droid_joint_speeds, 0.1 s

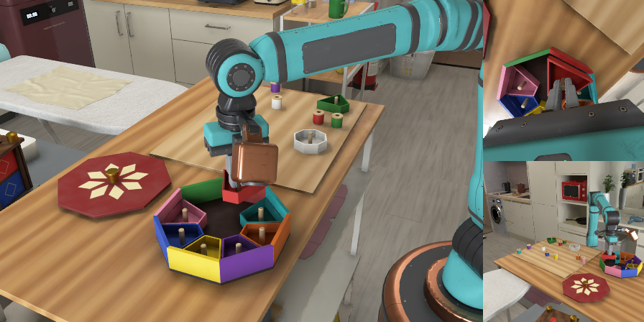R joints -38 7 89 0 84 -93, 592 414 82, 0 0 -100, -76 -65 0, 9. Base. Camera 288 1107 579, 34 -79 -52, -93 -38 -2

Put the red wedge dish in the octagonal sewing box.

[0.01, 0.01, 0.08, 0.00, -0.09, -0.01, 1.00, 0.000, 0.000, 0.00]
